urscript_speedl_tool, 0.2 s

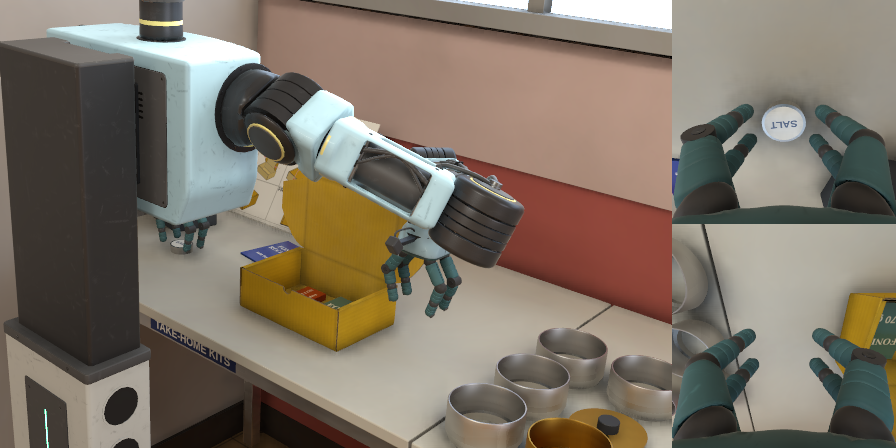R 169 606 1316, 0 100 0, -74 0 67, 58, tips 19 -37 131, 19 37 131, -19 37 131, -19 -37 131. L -297 714 1794, 0 100 0, -75 0 67, 63, tips 19 40 131, 19 -39 131, -19 -39 131, -19 38 131. Base. Camera 1520, 2 35 94, 100 -6 0

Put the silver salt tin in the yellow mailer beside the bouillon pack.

speedl(in_tool([0.000, 0.000, 0.000, 0.00, 0.00, 0.00]), a=5) # right
rq_move(122) # right
set_thumb([0.000, 0.000, 0.000]) # right
set_index([0.000, 0.000, 0.000]) # right
set_middle([0.000, 0.000, 0.000]) # right
set_ring([0.000, 0.000, 0.000]) # right
speedl(in_tool([-0.001, -0.001, 0.026, 0.00, 0.00, 0.00]), a=5) # left
rq_move(109) # left
set_thumb([0.000, 0.013, -0.005]) # left
set_index([0.000, -0.031, 0.001]) # left
set_middle([0.000, -0.030, 0.000]) # left
set_ring([0.000, 0.031, 0.000]) # left
set_base([0.000, 0.000, 0.00])
